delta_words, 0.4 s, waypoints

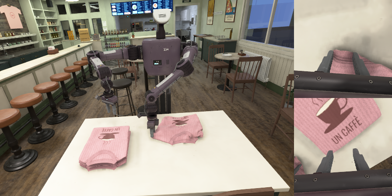R -285 560 1021, 0 100 0, -83 0 56, 45. L -7 724 971, 0 100 0, 23 0 97, 44. Base. Camera 752, -3 42 91, 100 7 0

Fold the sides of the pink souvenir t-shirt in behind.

R right 0 L down 5 B500500500
